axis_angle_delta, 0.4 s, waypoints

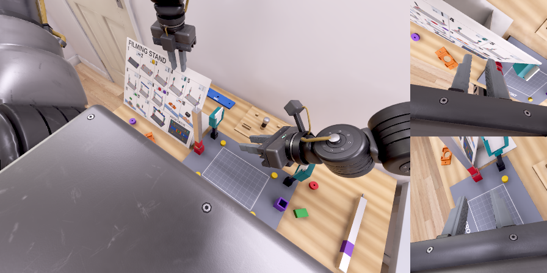R 356 76 223, 4 72 -69, 96 -22 -17, 34. L 437 389 277, 1 0 -100, 29 -96 0, 22. Base. Camera 105 40 632, 41 30 -86, 59 -81 0

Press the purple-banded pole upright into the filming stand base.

right position: 0.8 -14.5 1.5; rotation: -0.57 0.46 -0.68 26.7
left position: 0.0 0.0 0.0
